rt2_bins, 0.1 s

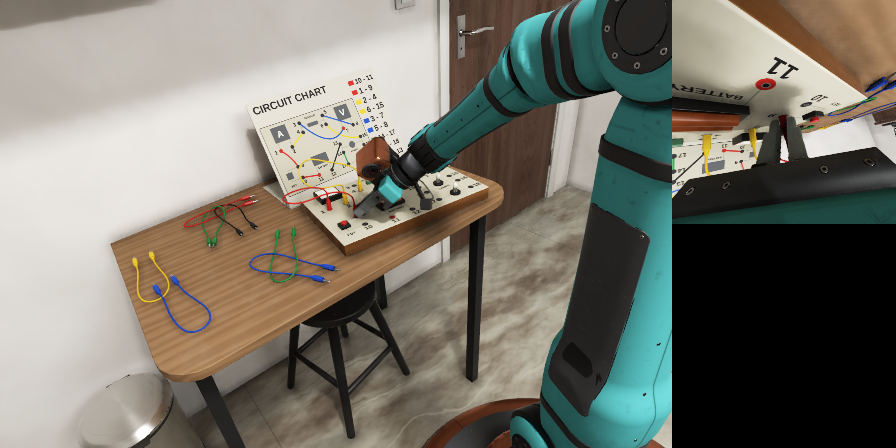R 590 185 814, 31 70 -65, -91 41 0, 10. Base. Camera -236 316 1298, 85 -7 -52, -17 -97 -15

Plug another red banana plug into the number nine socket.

0 128 128 128 129 128 128 255 128 128 128
